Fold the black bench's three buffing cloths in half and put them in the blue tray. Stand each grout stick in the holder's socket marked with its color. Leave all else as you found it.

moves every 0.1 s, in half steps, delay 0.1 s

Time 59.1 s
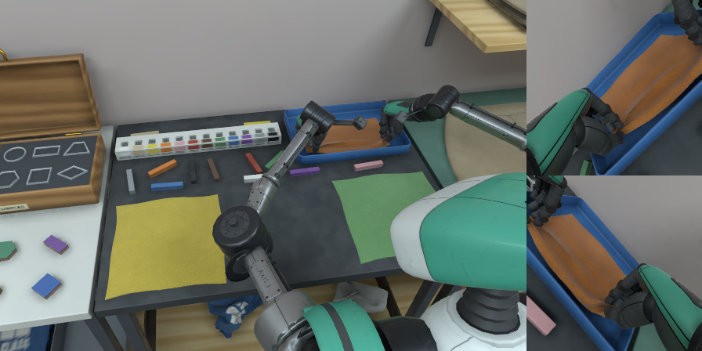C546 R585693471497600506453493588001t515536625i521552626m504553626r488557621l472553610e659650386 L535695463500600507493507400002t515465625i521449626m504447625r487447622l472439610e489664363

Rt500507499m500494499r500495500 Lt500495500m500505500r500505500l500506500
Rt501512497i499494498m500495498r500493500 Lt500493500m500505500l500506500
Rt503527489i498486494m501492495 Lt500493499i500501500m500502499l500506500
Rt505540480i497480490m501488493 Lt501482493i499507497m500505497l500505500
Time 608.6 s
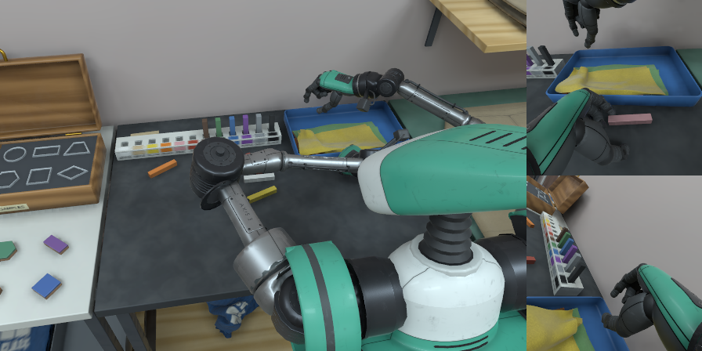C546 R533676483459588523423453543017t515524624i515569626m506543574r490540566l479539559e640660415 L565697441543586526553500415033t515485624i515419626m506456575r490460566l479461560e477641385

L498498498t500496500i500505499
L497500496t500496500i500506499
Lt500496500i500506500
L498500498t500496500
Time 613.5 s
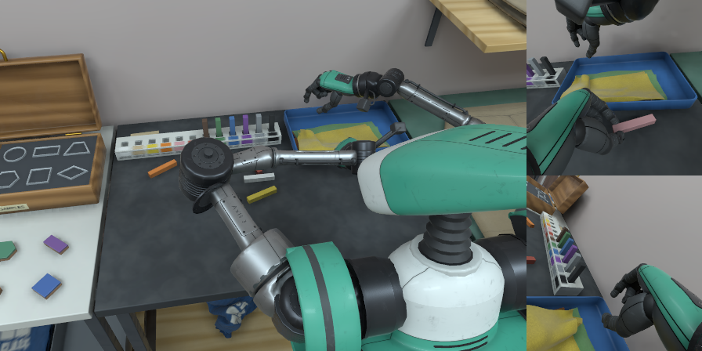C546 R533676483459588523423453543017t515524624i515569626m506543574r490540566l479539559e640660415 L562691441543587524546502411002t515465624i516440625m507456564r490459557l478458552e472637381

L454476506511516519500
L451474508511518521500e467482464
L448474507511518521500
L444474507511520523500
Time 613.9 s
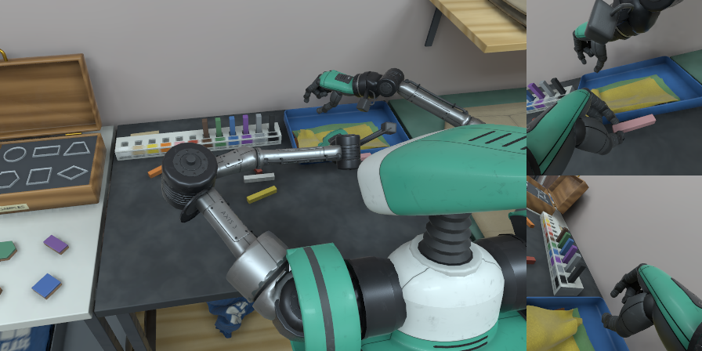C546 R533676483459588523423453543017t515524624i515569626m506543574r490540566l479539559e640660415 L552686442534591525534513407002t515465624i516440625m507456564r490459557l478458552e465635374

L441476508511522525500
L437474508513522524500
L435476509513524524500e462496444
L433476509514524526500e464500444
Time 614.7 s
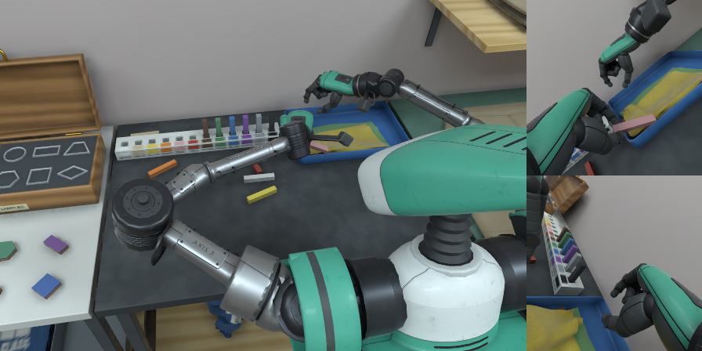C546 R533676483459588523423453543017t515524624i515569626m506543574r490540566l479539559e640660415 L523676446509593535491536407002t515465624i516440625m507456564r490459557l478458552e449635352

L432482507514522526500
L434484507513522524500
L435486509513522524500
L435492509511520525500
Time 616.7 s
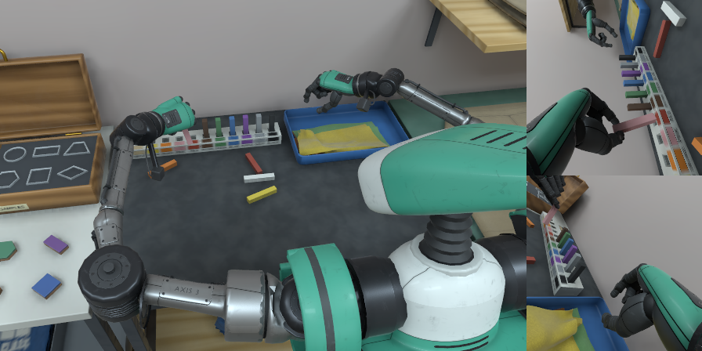C546 R533675483459588523423453543017t515524624i515569626m506543574r490540566l479539559e640660415 L446670457484561578408518466002t515465624i516440625m507456564r490459557l478458552e441648331

L487504522508512515500
L495508523508512513500
L497508523508512513500
L497508521506510513500
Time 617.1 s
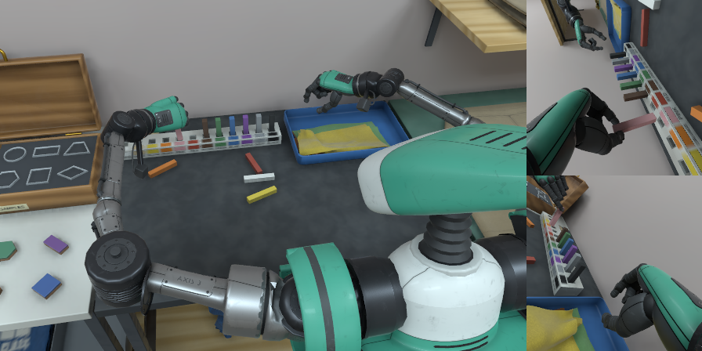C546 R533675483459588523423453543017t515524624i515569626m506543574r490540566l479539559e640660415 L442671462486553583402507479002t515465624i516440625m507456564r490459557l478458552e443648339

L496506517506508511500
L499504508
hold
L500498500500500500500
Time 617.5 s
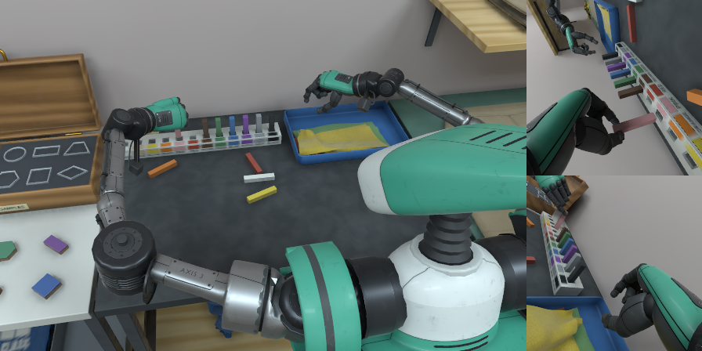C546 R533676483459588523423453543017t515524624i515569626m506543574r490540566l479539559e640660415 L441673465487550586401502484002t515465624i516440625m507456564r490459557l478458552e443648342

Lt502493498r500499500
hold
hold
hold
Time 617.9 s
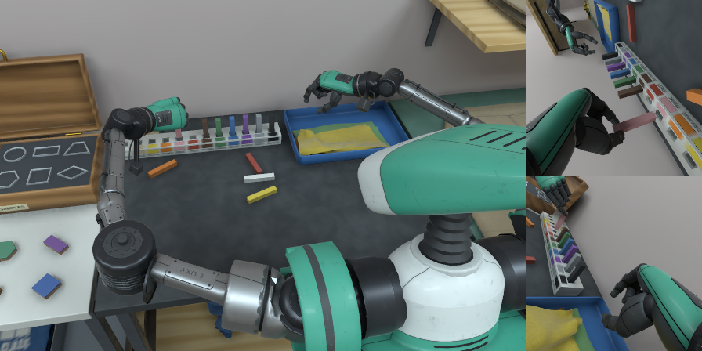C546 R533676483459588523423453543017t515524624i515569626m506543574r490540566l479539559e640660415 L441672465487550586401502484002t516465624i516440625m507456564r490458557l478458552e443648342

L500500500500502500500e501510504
L500504500e499514508
L500506500498502500500e501510504
L500504500
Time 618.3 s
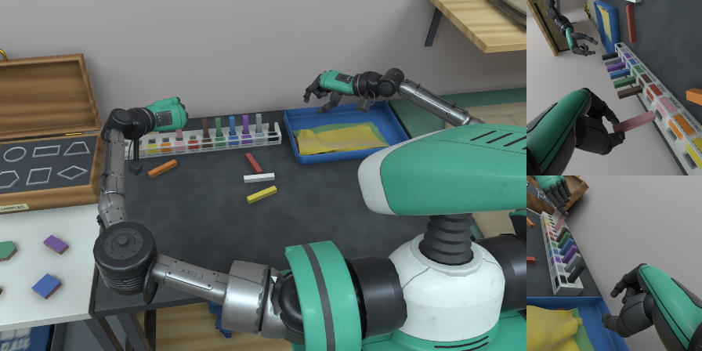C546 R533676483459588523423453543017t515524624i515569626m506543574r490540566l479539559e640660415 L441673465488550586401502485002t516465624i516440625m507456564r490458557l478458552e443649342

L500502500500502500500
L500500500
hold
hold
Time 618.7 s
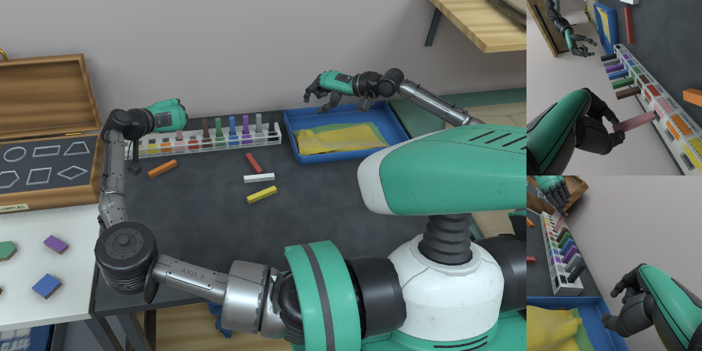C546 R533675483459588523423453543017t515524624i515569626m506543574r490540566l479539559e640660415 L441674466489550586401502486002t516465624i516440625m507456564r490458557l478458552e443650343

L500498500500502502500
L500498500501504506500
L502498500501504508500
L502500500499502506500
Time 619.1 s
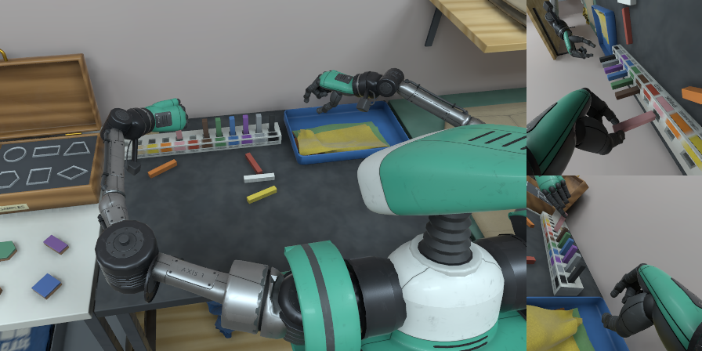C546 R533676483459588523423453543017t515524624i515569626m506543574r490540566l479539559e640660415 L441674466489550586401499488002t516465624i516440625m507456564r490458557l478458552e444650344

L500500498499502504500
Lt499493498i501508498
hold
L500498500
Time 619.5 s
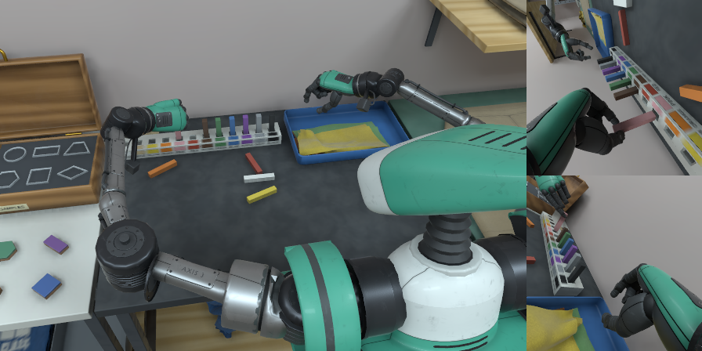C546 R533676483459588523423453543017t515524624i515569626m506543574r490540566l479539559e640660415 L441674466489550586401496490002t515465624i516440626m507456564r490458557l478458552e444650344

hold
L502500500
hold
L502504500
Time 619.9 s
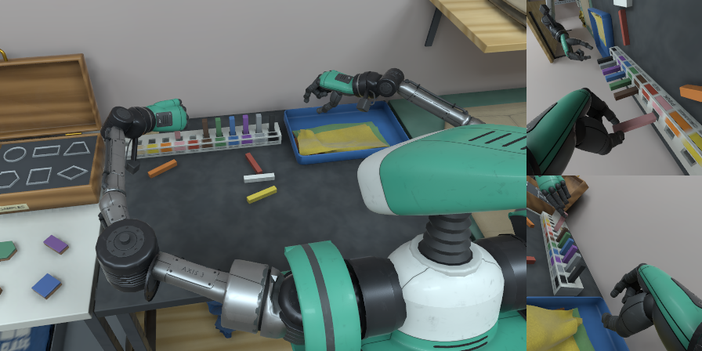C546 R533676483459588523423453543017t515524624i515569626m506543574r490540566l479539559e640660415 L441674466489550586401496489002t515465624i516440626m507456564r490458557l478458552e444650344

L502506500
L500506498
L500506498
L500506500
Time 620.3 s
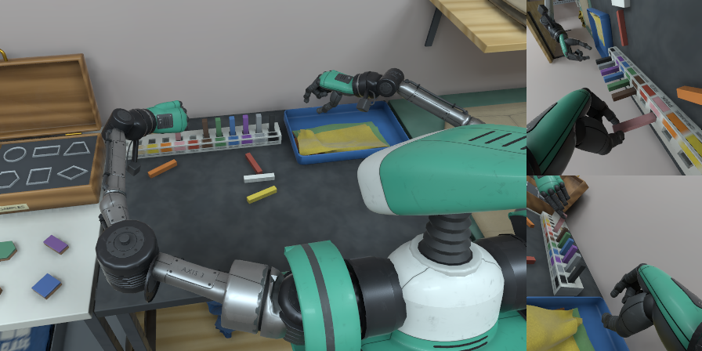C546 R533676483459588523423453543017t515524624i515569626m506543574r490540566l479539559e640660415 L441675466489550586401496489002t515465624i516440626m507456564r490458557l478458552e444650344

L500508500
L500508500
L500508498
L502506498
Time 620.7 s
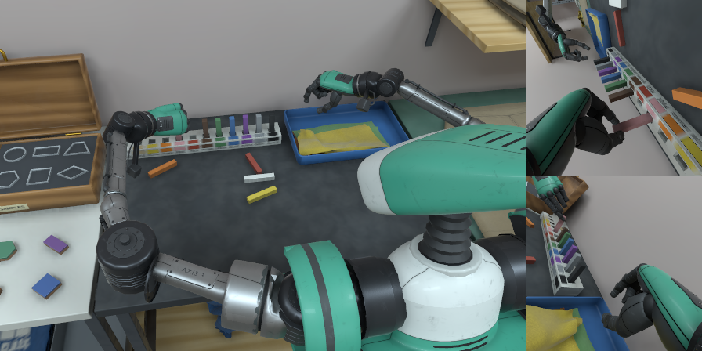C546 R533676483459588523423453543017t515524624i515569626m506543574r490540566l479539559e640660415 L441677466489550586401496489002t515465624i516440626m507456564r490458557l478458552e444651344

L502506500e500512500
L500502500
hold
hold
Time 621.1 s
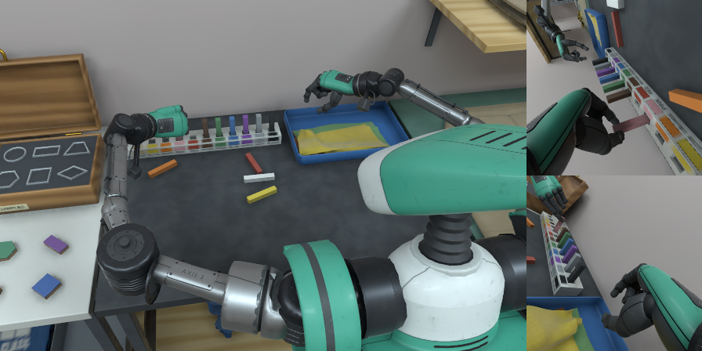C546 R533676483459588523423453543017t515524624i515569626m506543574r490540566l479539559e640660415 L441678466489550586401496489002t515465624i516440626m507456564r490458557l478458552e444652344

hold
Lt501495499i501506498
Lt500498500i500502500
Lt500501500i500499500
Li500498500
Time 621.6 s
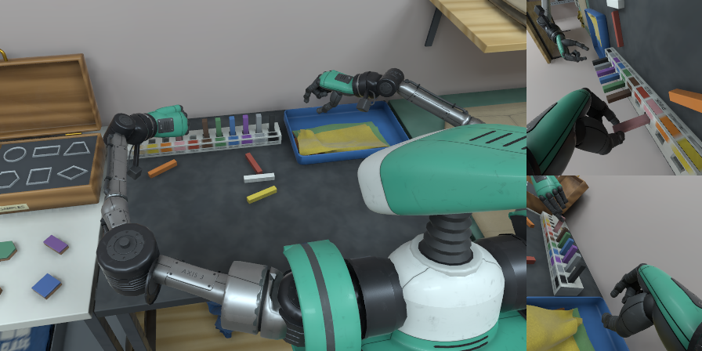C546 R533676483459588523423453543017t515524624i515569626m506543574r490540566l479539559e640660415 L441678466489550586401496489003t516465625i516440626m507456564r490458557l478458552e444652344

Lt500502500i500498500
Lt500502500i500498500
Lt500506500i500495500m500500502r500501501l500501501
Li500496500m500499504r500500503l501502503
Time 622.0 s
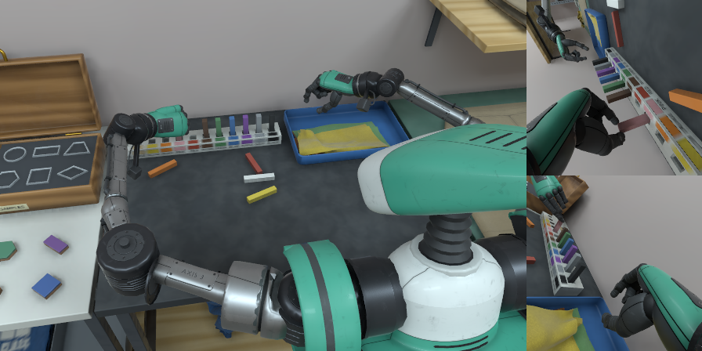C546 R533676483459588523423453543017t515524624i515569626m506543574r490540566l479539559e640660415 L441678466489550586401496489006t515468625i516437626m507456564r490458557l478458552e444652344

Lm500500504r500500504l500501502
Lm500502505r500501503l501502503
Lm500502504r500500502l501502503
Lm500501504r500500502
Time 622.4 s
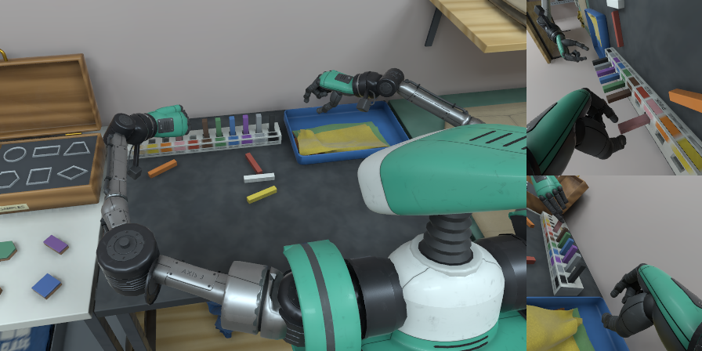C546 R533676483459588523423453543017t515524624i515569626m506543574r490540566l479539559e640660415 L441678466489550586401496489012t515472625i516433626m507457569r490459561l478460555e444652344

Lr500500502l500500502
Lr500500502
Lm500499501r500500502l500500501
Ll500500501
Lm499499501r500501501
Lr500501501l500499501
hold
Rt500498500i500502500 Lm500500501
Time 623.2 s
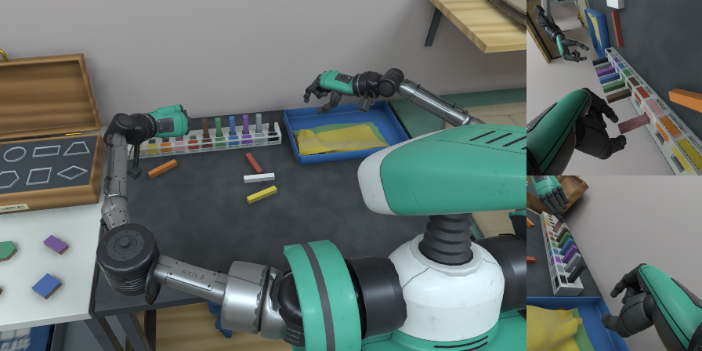C546 R533676483459588523423453543017t515524624i515569626m506543574r490540566l479539559e640660415 L441678466489550586401496489012t515472625i516433626m506457574r490460566l478461559e444652344

R504496501502498498500t500493500i500508500 L501494494
R506494503503494496500t500487500i500513500 L502490488
R509492505505492493500t500484500i499516499 L502484484
R511494507505492491500t500482500i499517499 L502482484
